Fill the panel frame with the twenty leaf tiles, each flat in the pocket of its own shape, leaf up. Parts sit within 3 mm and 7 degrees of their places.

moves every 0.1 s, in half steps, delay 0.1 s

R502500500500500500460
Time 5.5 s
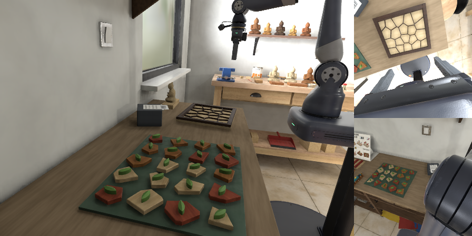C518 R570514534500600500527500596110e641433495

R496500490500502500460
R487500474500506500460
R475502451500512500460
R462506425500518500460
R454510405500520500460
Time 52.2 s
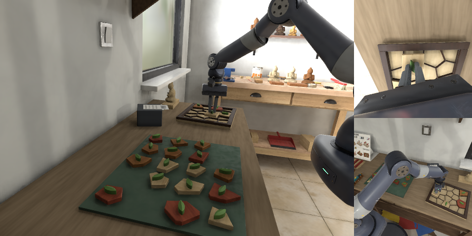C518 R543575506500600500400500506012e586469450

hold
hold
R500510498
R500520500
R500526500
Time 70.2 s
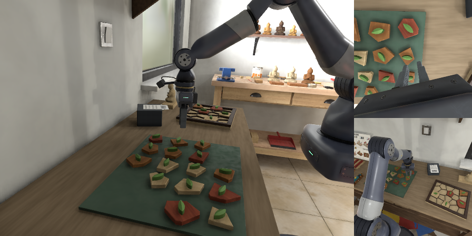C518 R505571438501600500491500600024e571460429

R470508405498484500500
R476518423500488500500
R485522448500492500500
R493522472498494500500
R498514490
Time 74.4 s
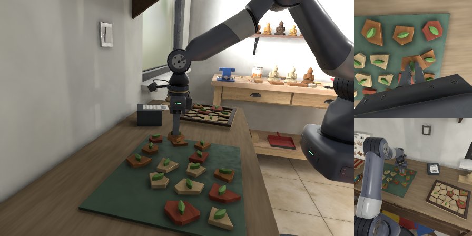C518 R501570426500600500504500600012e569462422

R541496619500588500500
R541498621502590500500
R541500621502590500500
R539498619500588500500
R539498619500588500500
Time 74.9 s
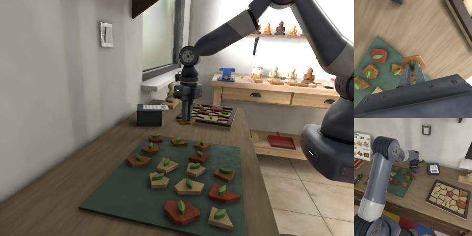C518 R511569459500600500577500564012e575459438

R541498621502590500500
R541498621502590500500
R539500617502588500500
R537502609500582500500
R532508597500572500500
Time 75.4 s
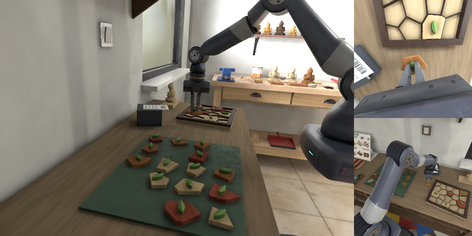C518 R523569494500600500597500477012e581463458

R526516577502558500500
R519522552502540500500
R511522528502522500500
R504516512
R502506502500502500500
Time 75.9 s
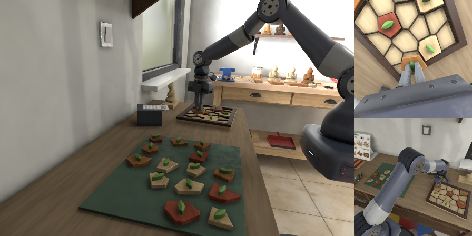C518 R528574510500600500581500441012e581468465

hold
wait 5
R502498498
hold
R500498498
hold
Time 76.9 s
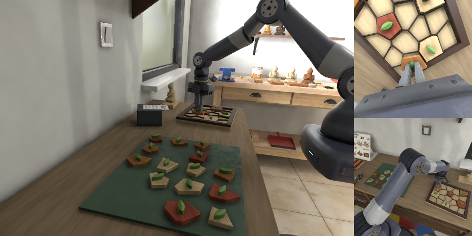C518 R528575510500600500580500440012e581468465

hold
R500510500
R500522500
R500528500
R500526500
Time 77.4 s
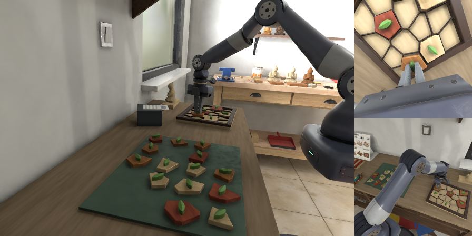C518 R527578510501600500580499440012e580470466

R502520500
R502510500
hold
R500502500
hold
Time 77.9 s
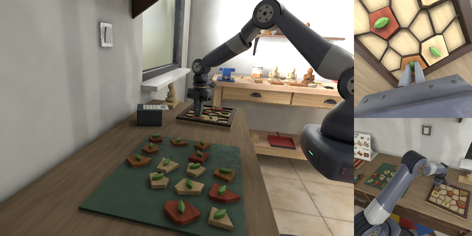C518 R527582510501600500580499440012e579472467

hold
hold
R500500500500500502512
hold
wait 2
R502488498
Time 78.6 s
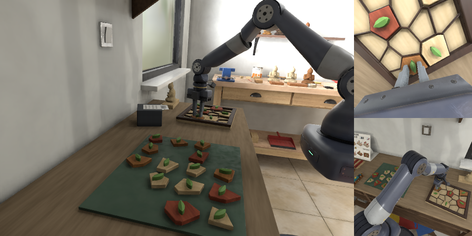C518 R527582510500600500580500440024e579472467

R502472498
R494456480502494500500
R477448449500484500500
R460456417500476500500
R452476399500472500500
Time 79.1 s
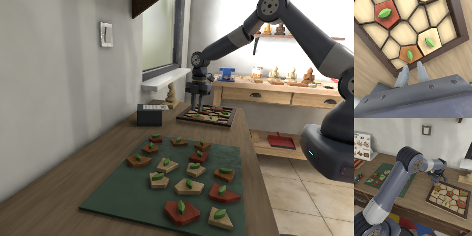C518 R522572500500600500586500449024e579465460

R450490393500468500500
R447498391500466500500
R447498391500468500500
R447498391498468500500
R447498391498468500500
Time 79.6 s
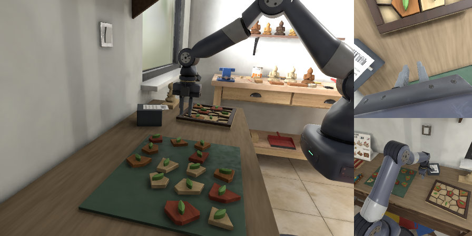C518 R507571470500600500597500478024e572464444

R447500391500468500500
R449500391500468500500
R449498391498466502500
R447498391498466502500
R448498393500468500500
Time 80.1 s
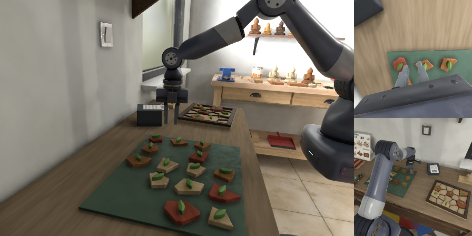C518 R494571443500600500600500506024e566467432

R447500391500468500500
R449498391500468500500
R450500395498468500500
R452504403498470502500
R460510417500474502500
